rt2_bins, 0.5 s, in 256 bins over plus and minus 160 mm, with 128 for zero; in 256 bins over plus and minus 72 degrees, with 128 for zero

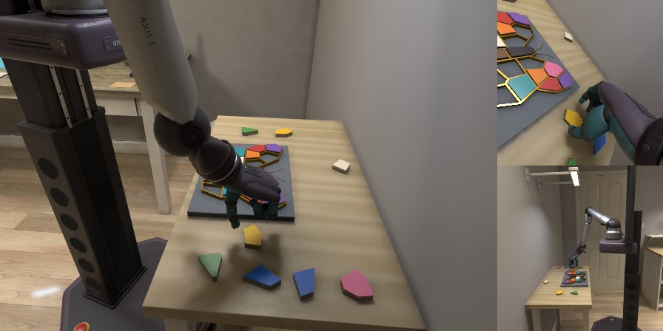R 462 -100 47, 0 0 -100, 75 66 0, 35, tips 15 13 125, 15 81 126, 6 44 74, -10 41 65, -22 40 58. Base. Camera 614 -515 444, -31 78 -54, 93 38 2

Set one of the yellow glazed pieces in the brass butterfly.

0 129 126 125 128 128 126 164 128 128 128 128 128 128 128 128 128 128 128 128 128 128 129 128 128 128
